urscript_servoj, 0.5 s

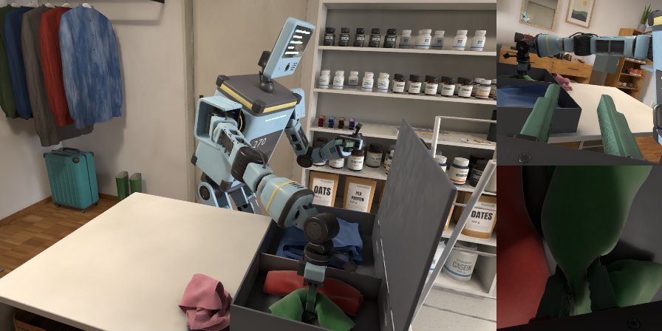R joints 102 37 -100 28 -91 70 -25, 633 -548 837, 6 -20 -98, 33 -92 21, 17. L joints 31 27 8 114 -53 83 -57, 387 196 1064, -4 -99 15, -100 4 0, 40. Torso joints 438. Base. Camera 887 -1198 1467, -55 76 -35, 80 60 4
servoj([1.7879, 0.6486, -1.7469, 0.4952, -1.5816, 1.2145, -0.4446]) # right
rq_move(216) # right
servoj([0.5405, 0.4759, 0.1472, 1.9927, -0.9280, 1.4516, -0.9997]) # left
rq_move(163) # left
set_torso([0.438])
set_base([0.000, 0.000, 0.0000])

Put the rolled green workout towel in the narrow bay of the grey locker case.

servoj([1.7761, 0.5916, -1.7246, 0.3501, -1.5496, 1.2340, -0.5435]) # right
rq_move(149) # right
servoj([0.5425, 0.4760, 0.1458, 1.9933, -0.9293, 1.4503, -0.9983]) # left
